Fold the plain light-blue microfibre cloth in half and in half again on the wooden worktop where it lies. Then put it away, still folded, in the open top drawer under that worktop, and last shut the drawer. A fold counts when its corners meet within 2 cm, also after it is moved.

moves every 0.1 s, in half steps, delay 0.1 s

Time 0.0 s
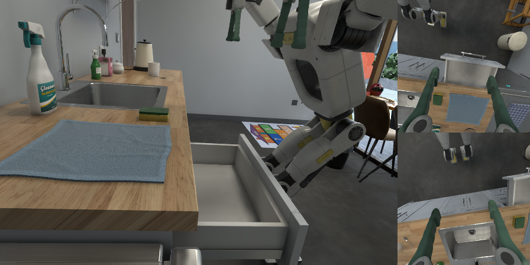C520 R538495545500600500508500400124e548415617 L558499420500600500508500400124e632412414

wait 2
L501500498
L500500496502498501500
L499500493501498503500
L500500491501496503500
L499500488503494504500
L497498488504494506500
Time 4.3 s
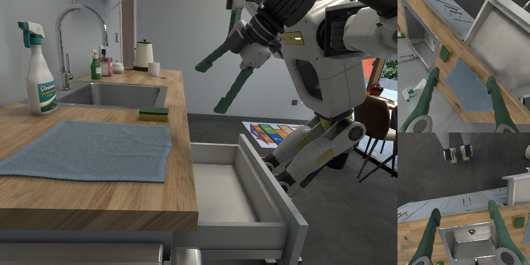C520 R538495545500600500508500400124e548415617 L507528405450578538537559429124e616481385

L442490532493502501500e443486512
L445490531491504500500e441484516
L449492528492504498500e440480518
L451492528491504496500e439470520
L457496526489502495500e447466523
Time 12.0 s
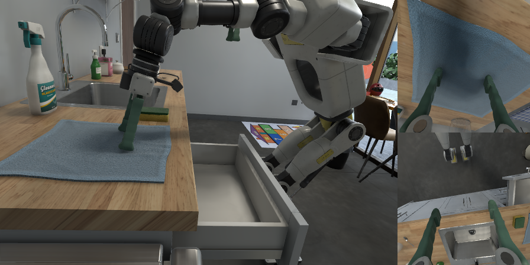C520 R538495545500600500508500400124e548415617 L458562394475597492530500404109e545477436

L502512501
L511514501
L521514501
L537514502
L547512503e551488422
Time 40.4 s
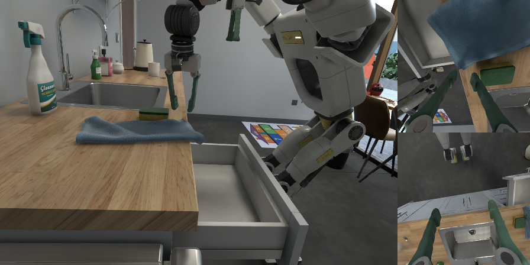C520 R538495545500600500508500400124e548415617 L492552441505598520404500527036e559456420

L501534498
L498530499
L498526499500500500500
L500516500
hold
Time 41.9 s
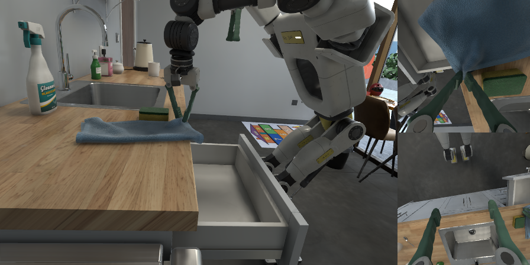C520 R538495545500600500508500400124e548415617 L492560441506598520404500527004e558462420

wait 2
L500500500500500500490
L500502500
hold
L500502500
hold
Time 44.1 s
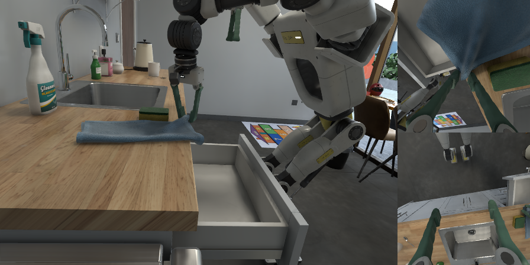C520 R538495545500600500508500400124e548415617 L496560442509598519410500543025e559460419

L504492511
L505486509
L505478507
L500466504500498500503
L488448492496492505500e510466503
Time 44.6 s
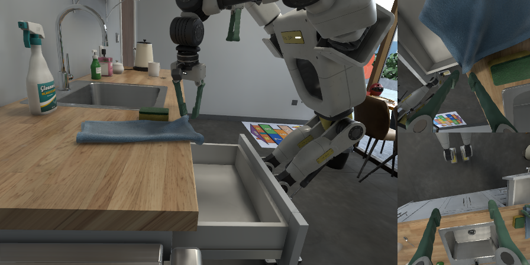C520 R538495545500600500508500400124e548415617 L498557445509598519410500543025e560458418

L475434479490488511506
L466436470487482518500
L463448467486478520505
L464466465485478522500
L463482467485478522505
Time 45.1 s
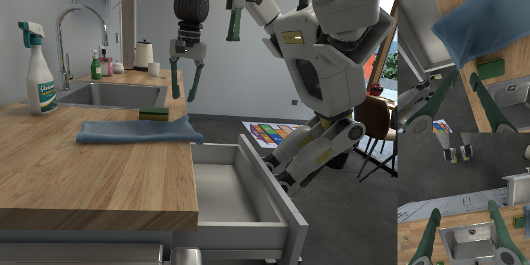C520 R538495545500600500508500400124e548415617 L491541439495599510405492531035e565450417

L463490467485478522500
L463490467485476522504
L458494462488474521500
L455498456492472516500
L450506451499468511500e482508514
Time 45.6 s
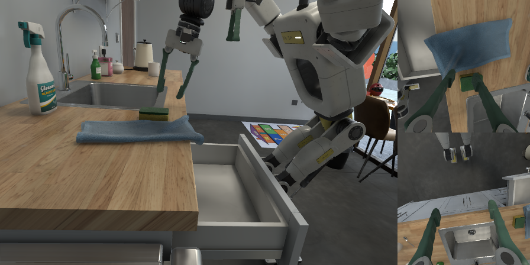C520 R538495545500600500508500400124e548415617 L480538430475597494404476512044e568450414

L445512449505468507500e472514522
L445514449506468505500e467518526
L451512454507470503500
L463508467505478503500
L476506477503486504500
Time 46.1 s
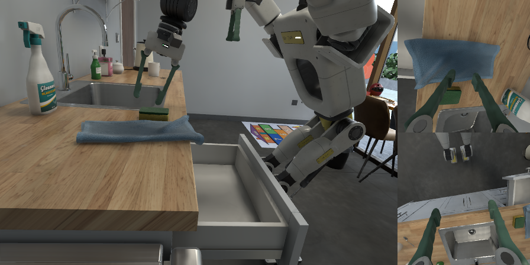C520 R538495545500600500508500400124e548415617 L467540416472595489406471482044e560454420

L486502487501492503500
L495500496
hold
hold
L503522499502500492500
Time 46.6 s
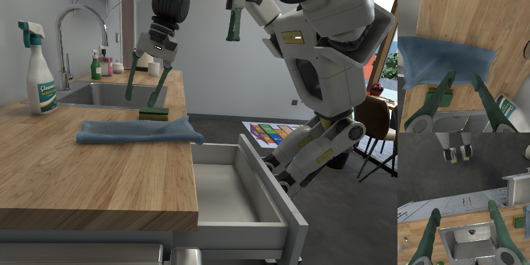C520 R538495545500600500508500400124e548415617 L463541413472595489408470475044e557456422

L505546498502498486500
L504564500504498482500
L504564500503500484500
L504552500501500489500
L503534499
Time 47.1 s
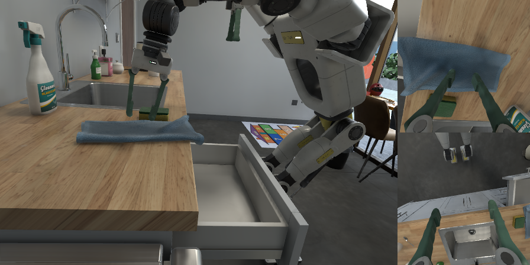C520 R538496545500600500508500400124e548415617 L464553413483598492405482474044e549464432

L500522500500500500500
L500518500
L498516499
L500514500
L508510502502500496500
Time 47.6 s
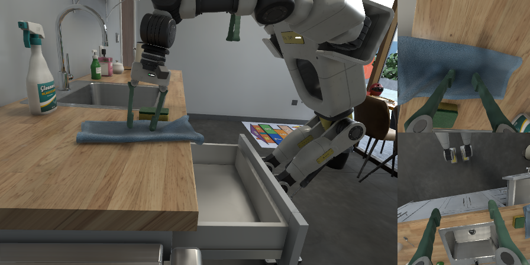C520 R538495545500600500508500400124e548415617 L464560413485599492405483474044e547468434

L518510504502500492500
L531514509502500486500
L542514509505500480500
L539514508504500482500
L528512507502500486500
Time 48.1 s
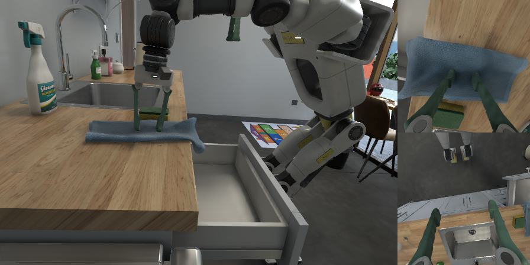C520 R538495545500600500508500400124e548415617 L470561414494600495404493473044e544470438

L516510503
L506510501502500496490
L504512500501500498490
L503512499501500498490
L503514499e502500496
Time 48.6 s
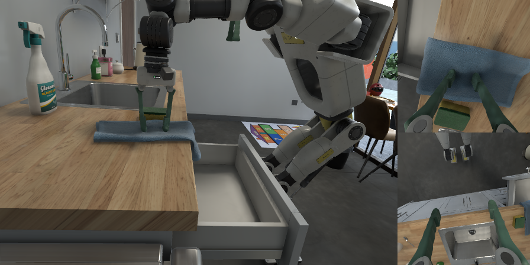C520 R538495545500600500508500400124e548415617 L474561415500600496404499473044e542472442

L500514500498500499490e505498494
L501514498498500499490
L501516498500500500490
L500516500500500500490
L500516500501500498490
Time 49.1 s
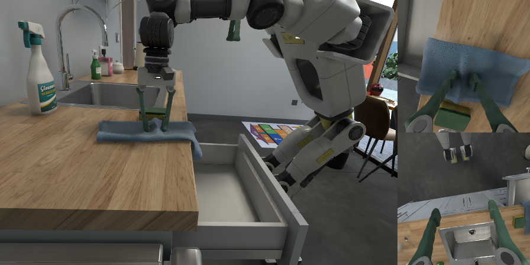C520 R538495545500600500508500400124e548415617 L474561415500600496404499473027e543471441

L500516500501500498490
L501512498500500500490
L502494496497500505492
L499468497496500513493
L490438497496502522495
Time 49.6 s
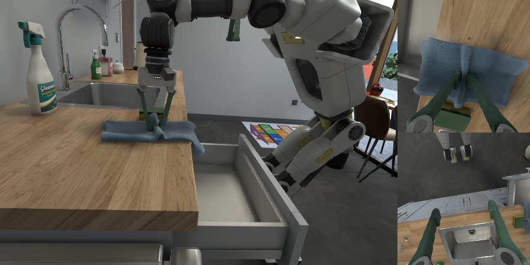C520 R538496545500600500508500400124e548415617 L474561415499600495404498473009e544469438

L482420500495504529500
L470416501493506532500
L461418499493508532500
L453422495493510532500
L451424496493510532500e537488465
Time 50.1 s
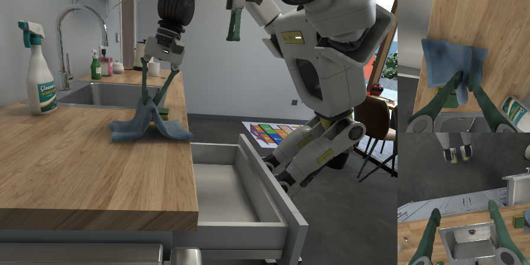C520 R538495545500600500508500400124e548415617 L468541415474596490407472478007e560456419

L444428495495510533500
L434434495495512533500
L427442496496512531500
L426450493497510530500
L434458495497510525500
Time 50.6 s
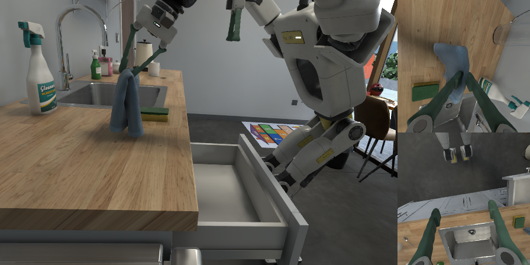C520 R538495545500600500508500400124e548415617 L452523414446583489417445489007e566454413

L449466495497508521500
L474482499498504513500
L494494499499500506500
L500500500
hold
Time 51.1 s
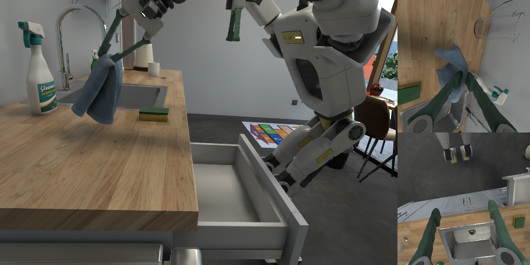C520 R538495545500600500508500400124e548415617 L441515413434575491426434494007e566456413

hold
hold
hold
hold
L517518502
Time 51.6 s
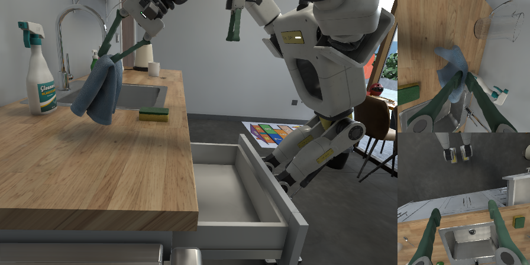C520 R538495545500600500508500400124e548415617 L441515413434574491426433494007e566456413

L534538503
L547548503
L554550504500502504500e549520455
L558554504
L558552504500500504500
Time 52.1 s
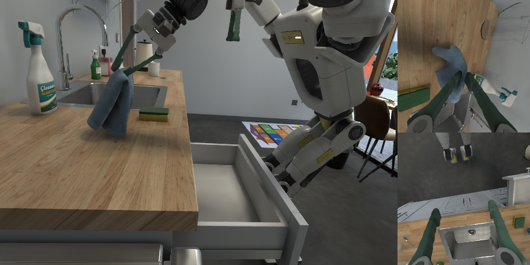C520 R538496545500600500508500400124e548415617 L450525413433574490426432495007e574460405

L556552505501500507500
L556554505501502507500
L556554503501502507500
L556554503500500509500
L554554504500500509500
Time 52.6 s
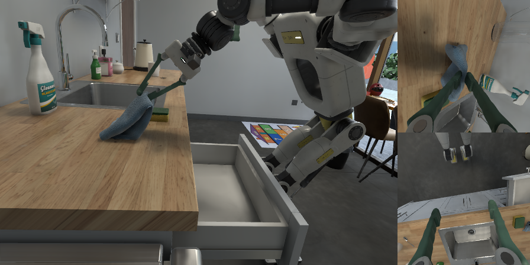C520 R538495545500600500508500400124e548415617 L466540415429570491430428495007e589469394

L554554504498502508500
L554552504499502506500e547520481
L549546504502500505500e543518485
L539534503502500505500
L532530502
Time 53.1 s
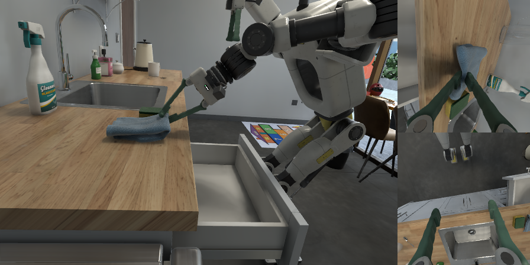C520 R538496545500600500508500400124e548415617 L480553416424565490435424495007e602476388

L526524501
L521518501500500500517
L513506500
L508496502
L508490502
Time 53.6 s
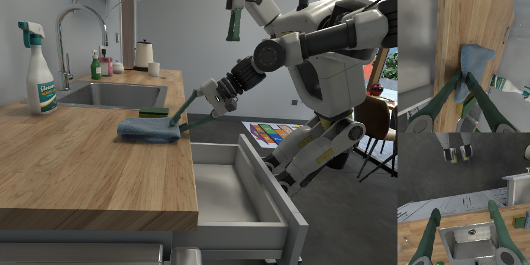C520 R538495545500600500508500400124e548415617 L487559416424564490436423495013e607479387

L511490501
L513486500
L517482502
L521474501
L520464501499500497503
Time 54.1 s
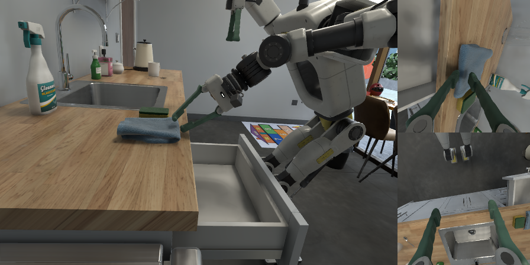C520 R538495545500600500508500400124e548415617 L490555417424564491436423495024e611479386

L508446502497500492500
L494432499494498486513
L486438498490496475500e431448520
L482452496488494470514e406436530
L483470494488492465500e400432541
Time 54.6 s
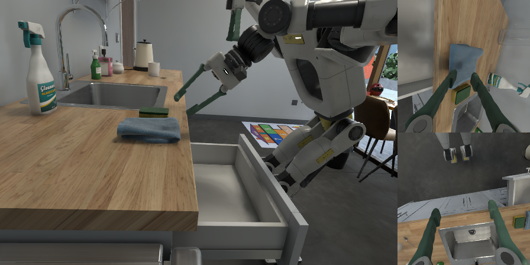C520 R538495545500600500508500400124e548415617 L492541416431571487429430497037e608473387

L486486493489492463506
L485496495493494463500
L486504498500496464500
L486510498504496464500
L487512498506496465500e425466559
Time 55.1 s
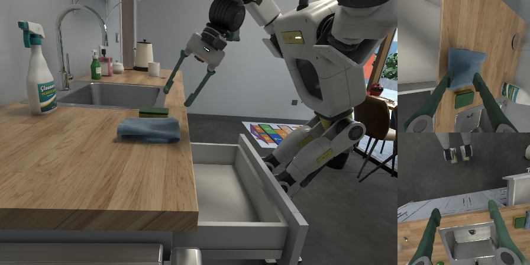C520 R538495545500600500508500400124e548415617 L488538415457588479410456497051e584459398

L489512499507496468500e429464564
L489510499505498471500e436468564
L492508498504498478500e447482554
L494504499502498486500e467490537
hold
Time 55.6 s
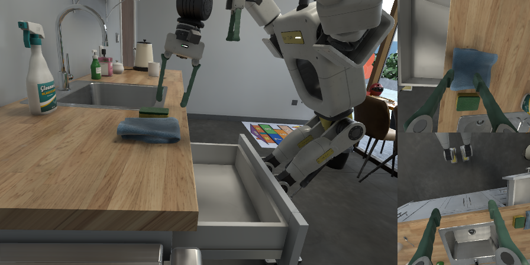C520 R538495545500600500508500400124e548415617 L484540415484598484402483493051e566452414

hold
L500500500500500500500
hold
hold
L501508503508500502500
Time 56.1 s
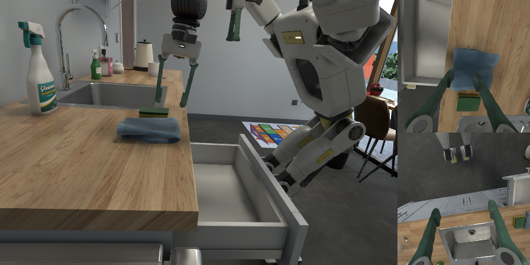C520 R538495545500600500508500400124e548415617 L484541415487598485401486492051e564451417

L504518506519502502500
L507528508528502502500
L506534510534502503500
L507536512534502503500
L506536510530500503500
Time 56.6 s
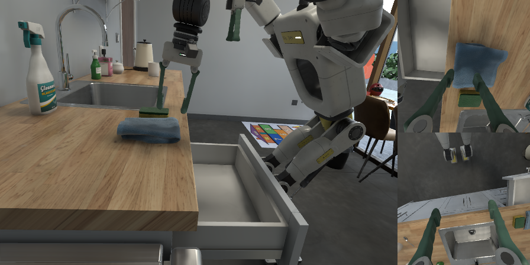C520 R538495545500600500508500400124e548415617 L485546417485599504401486491051e568457411

L504534506521500503500
L503534504
L499528502
L500524500
L500520500
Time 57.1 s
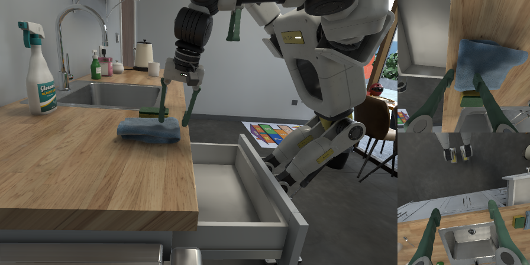C520 R538495545500600500508500400124e548415617 L486556418484597519402486489051e571464406

L500522500501500498500
L500520500
L500518500
L500512500
L500508500
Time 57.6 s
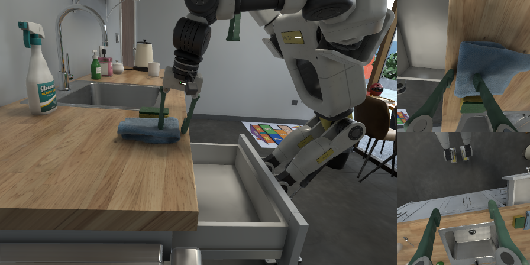C520 R538495545500600500508500400124e548415617 L486561418484597519402486489050e570467407

hold
hold
hold
L502508501501500498460
L502508501501500498460
L503510499501500498460
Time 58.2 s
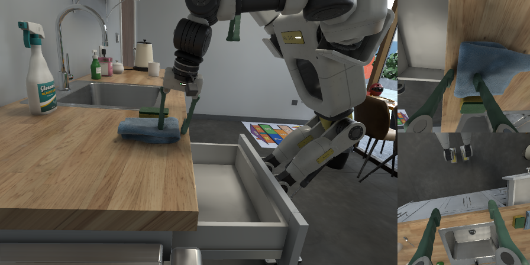C520 R538495545500600500508500400124e548415617 L486561418483597519402485489050e570467406

L503510499501500498460
L504508497499500497490
L505510498499500497490
L503510499499500497493
L501508498501500498490
